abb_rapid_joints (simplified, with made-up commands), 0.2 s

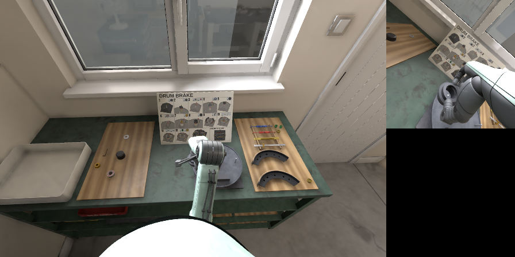R joints 26 6 137 14 -107 -13, 493 -127 163, 2 1 -100, 100 -8 2, 27, tips 22 25 129, 22 88 131, 8 54 76, -13 52 68. Torso joints 625. Base. Head -14 48. Camera 106 -19 804, 65 -17 -74, -25 -97 0
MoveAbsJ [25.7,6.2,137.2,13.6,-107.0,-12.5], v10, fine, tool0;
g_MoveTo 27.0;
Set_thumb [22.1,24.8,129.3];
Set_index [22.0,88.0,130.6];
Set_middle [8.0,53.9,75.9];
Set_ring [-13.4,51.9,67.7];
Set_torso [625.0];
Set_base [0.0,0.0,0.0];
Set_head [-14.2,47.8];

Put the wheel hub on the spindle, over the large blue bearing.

MoveAbsJ [33.0,12.1,134.0,15.4,-110.6,-14.1], v400, fine, tool0;
g_MoveTo 12.0;
Set_thumb [23.1,40.9,124.2];
Set_index [24.0,72.1,125.4];
Set_middle [8.0,54.0,76.7];
Set_ring [-13.4,52.0,67.6];
